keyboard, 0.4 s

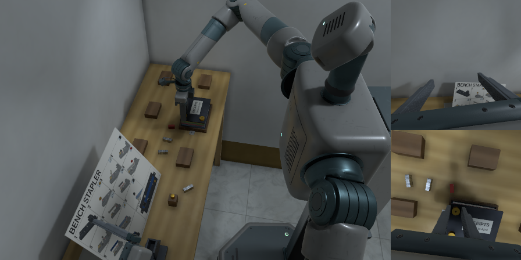R -58 1130 1089, 0 100 0, 18 0 98, 31. L -265 816 335, -81 30 51, 36 -43 83, 128. Base. Camera 1203, -1 75 66, 100 1 0

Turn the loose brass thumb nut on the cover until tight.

R> q1 x19
